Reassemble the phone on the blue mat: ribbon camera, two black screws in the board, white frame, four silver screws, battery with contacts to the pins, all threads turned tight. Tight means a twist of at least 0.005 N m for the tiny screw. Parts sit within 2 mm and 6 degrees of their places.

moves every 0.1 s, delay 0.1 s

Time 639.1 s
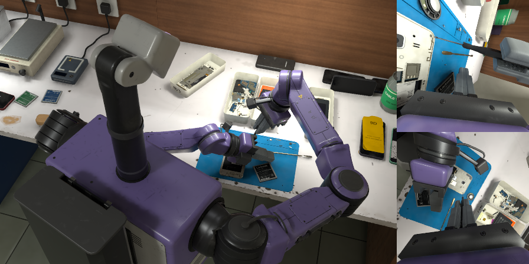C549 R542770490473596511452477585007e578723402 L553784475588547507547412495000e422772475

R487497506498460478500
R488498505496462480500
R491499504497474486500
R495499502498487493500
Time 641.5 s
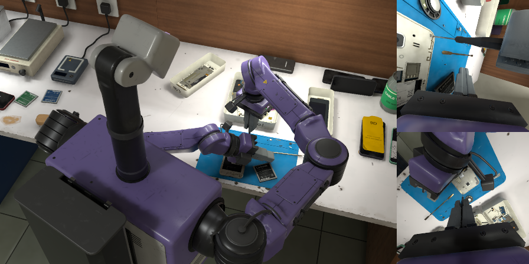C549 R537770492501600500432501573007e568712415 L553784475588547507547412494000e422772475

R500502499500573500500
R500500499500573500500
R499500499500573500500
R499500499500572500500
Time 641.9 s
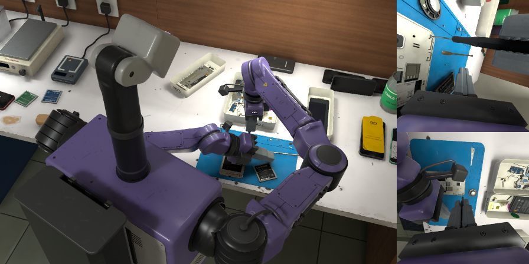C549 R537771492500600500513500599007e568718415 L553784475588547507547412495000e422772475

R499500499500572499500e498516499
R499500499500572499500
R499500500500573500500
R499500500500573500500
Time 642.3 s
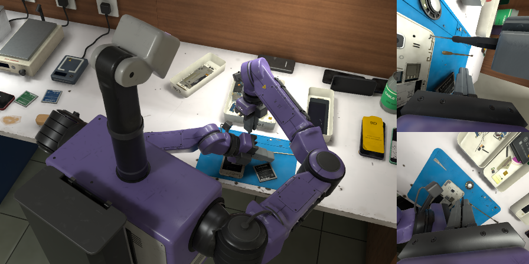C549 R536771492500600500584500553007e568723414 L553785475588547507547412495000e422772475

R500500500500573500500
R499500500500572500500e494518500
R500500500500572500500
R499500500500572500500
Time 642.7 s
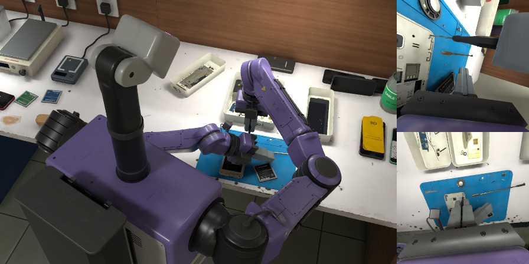C549 R536771492499600500595500469007e566728414 L553784475588547507547412495000e422772475

R499500500500573499500
R499500501500573499500
R500500501500573500500e489517502
R500500501500572500500
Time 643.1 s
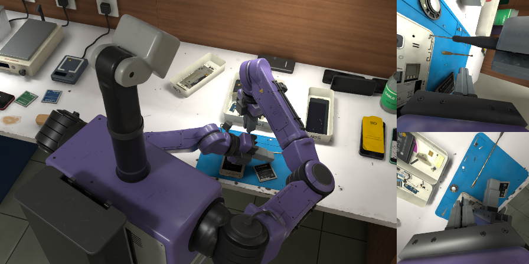C549 R536771492500600500536500407007e564734415 L553784475588547507547412495000e422772475

R500500500500572500500
R500500500500572500500
R500500500500572500500e495507501
R500500501500573500500e498502501
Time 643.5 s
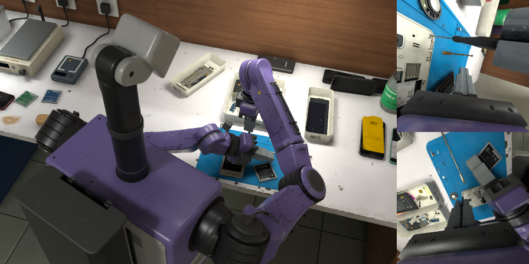C549 R536771492500600500451500413007e560739415 L553784475588547507547412495000e422772475

R501500501500573500500e500499501
R501500500500563500500
R500500500500540500500
R500500500500518500500
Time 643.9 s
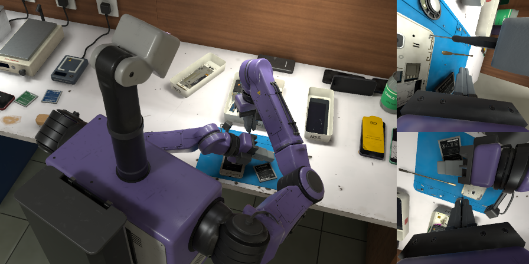C549 R536771493500600500403500477007e559740415 L553784475588547507547412495000e422772475

hold
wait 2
R500499500500500500500
hold
R500498500
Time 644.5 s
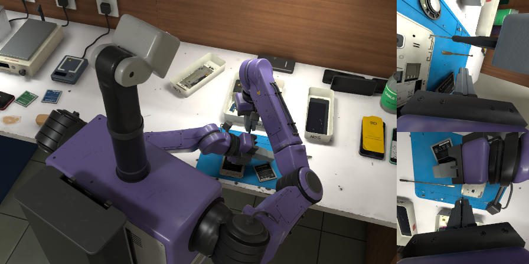C549 R536771493500600500401500485007e558741415 L553784475588547507547412495000e422772475

hold
hold
R500499499
hold
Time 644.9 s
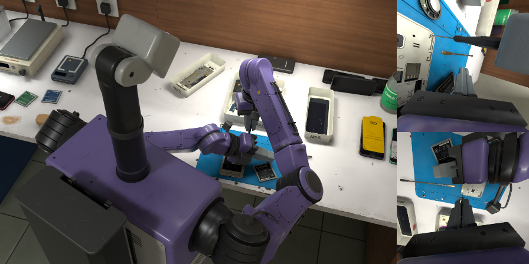C549 R536770493500600500401500485007e558741416 L553784475588547507547412495000e422772475

R500499500
hold
hold
hold
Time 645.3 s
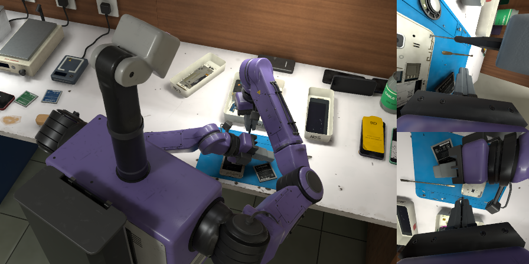C549 R536770493500600500401500485007e559740416 L553784475588547507547412495000e422772475

hold
hold
R500499500
hold
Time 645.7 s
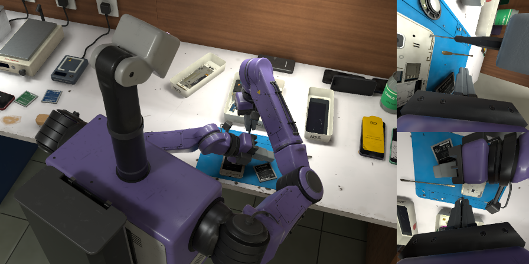C549 R536770493500600500401500485007e559740416 L553784475588547507547412495000e422772475

R501499501
hold
hold
hold
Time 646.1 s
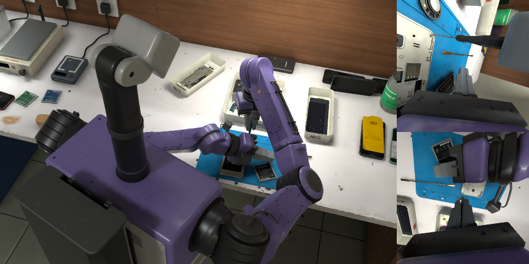C549 R537770493500600500401500485007e558740416 L553784475588547507547412495000e422772475

hold
hold
hold
hold
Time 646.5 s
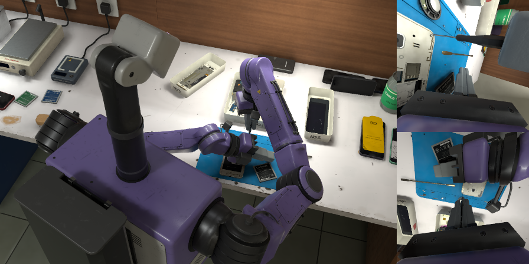C549 R537770493500600500401500485007e558740416 L553784475588547507547412495000e422772475

hold
hold
hold
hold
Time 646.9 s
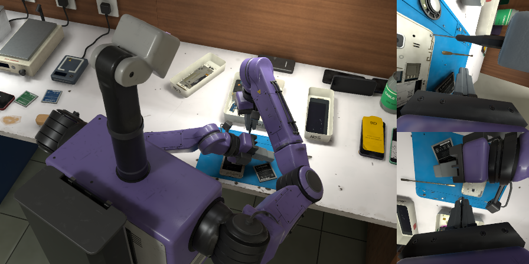C549 R537770493500600500401500485007e558740416 L553784475588547507547412495000e422772475

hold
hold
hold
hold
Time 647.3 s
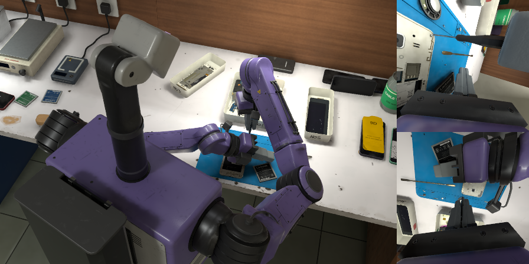C549 R537770493500600500401500485007e558740416 L553784475588547507547412495000e422772475

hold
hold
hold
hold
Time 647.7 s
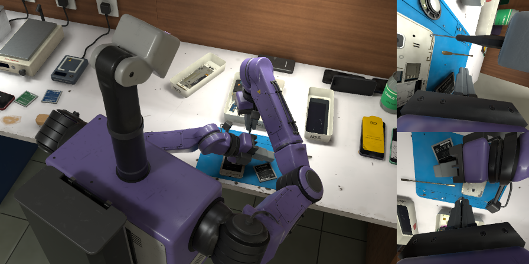C549 R537770493500600500401500485007e558740416 L553784475588547507547412495000e422772475

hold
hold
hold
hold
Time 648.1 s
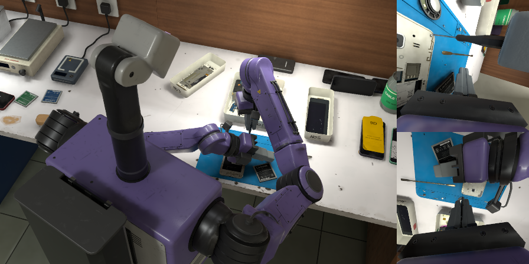C549 R537770493500600500401500485007e558740416 L553784475588547507547412495000e422772475

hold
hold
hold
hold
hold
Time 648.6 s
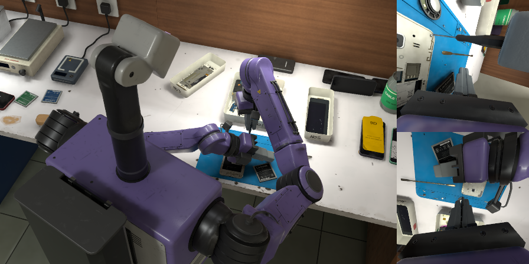C549 R537770493500600500401500485007e558740416 L553784475588547507547412495000e422772475

R499500499
hold
R499501499
hold
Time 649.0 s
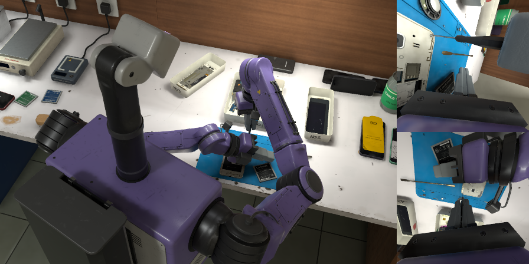C549 R536770493500600500401500485007e558740416 L553784475588547507547412495000e422772475

hold
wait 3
R500498500
R500496500
R500495500500497500500
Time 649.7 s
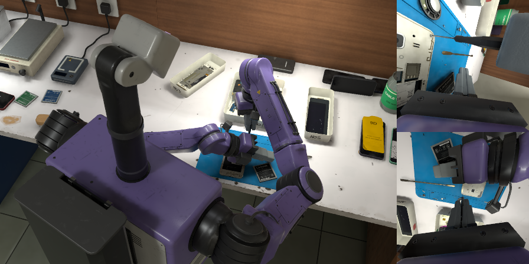C549 R536770493500600500401500485007e558740416 L553784475588547507547412495000e422772475

R499496500500478500500
R499498500500456500500
R499499499500440500500
R500500499500435500500
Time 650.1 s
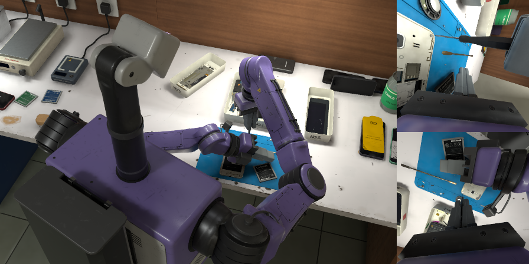C549 R536769493500600500411500455007e560738416 L553784475588547507547412495000e422772475

R500499499500434500500
R500499500500434500500
R500500499500434500500
R500500499500434500500
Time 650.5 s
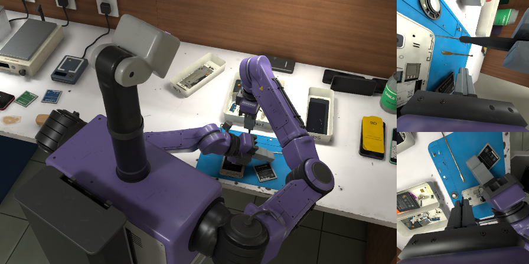C549 R536769492500600500470500405007e563733415 L553784475588547507547412495000e422772475

R500500499500434500500
R500499499500434500500
R500500499500434500500
R500499499500434501500
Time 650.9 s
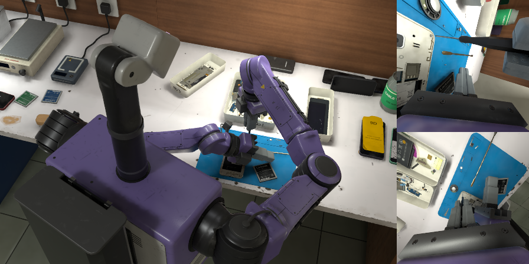C549 R536769492500600500548500412007e566727415 L553784475588547507547412495000e422772475

R501500500500434500500e504487499
R501499500500434500500
R501500500500434500500
R501499500500434500500
